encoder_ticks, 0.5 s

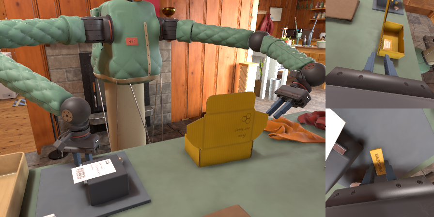R joints 91 69 -117 110 -99 65 -98, 659 -452 27, -1 0 -100, -62 -79 0, 27. L joints 81 43 -92 75 136 -68 -87, 895 192 171, -16 -75 -64, -97 24 -3, 26. Torso joints 682. Base. Camera 1364 -546 470, -82 47 -33, 50 87 -1
3081,2828,715,3299,918,2788,928,27,2967,2537,999,2904,3598,1279,1059,26,682,0,0,2048

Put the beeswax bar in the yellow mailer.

3146,2847,730,3339,951,2852,945,22,2968,2538,999,2905,3598,1278,1060,26,681,0,0,2048
